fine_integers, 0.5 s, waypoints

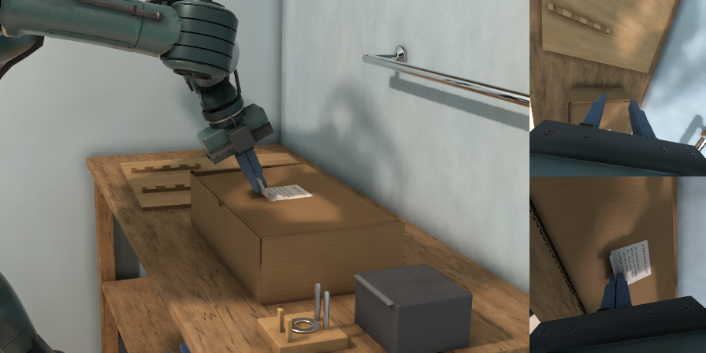R 497 35 126, 42 5 -91, 90 8 42, 0. L 474 297 243, 43 3 -90, 90 7 43, 40. Base. Camera 185 -1273 493, 23 94 -26, 97 -24 0
49718,3462,12562,19023,20820,4671,24,47387,29654,24303,19052,20592,4596,4000,0,0,0

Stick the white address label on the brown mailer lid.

52035,3710,11327,19002,20799,4678,0,47369,29644,24377,19046,20585,4600,4000,3,-2,-2
